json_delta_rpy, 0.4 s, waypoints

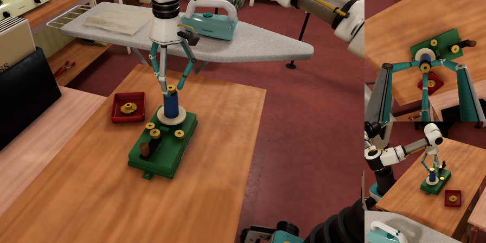R 568 -70 170, 0 0 -100, 73 69 0, 37, tips 0 -25 199, 21 12 199, -22 12 199. Camera 286 424 598, 32 -64 -70, -90 -44 -1

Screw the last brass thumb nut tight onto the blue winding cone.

{"arm": {"position": {"x": 0.0, "y": 0.6, "z": -0.2}, "rotation": {"roll": 0.1, "pitch": 0.1, "yaw": -1.9}, "grip": 0.11, "thumb": {"thumb_x": 0.0, "thumb_y": 8.0, "thumb_z": 0.0}, "index": {"index_x": -6.5, "index_y": -3.5, "index_z": 0.0}, "middle": {"middle_x": 6.5, "middle_y": -3.5, "middle_z": 0.0}}}
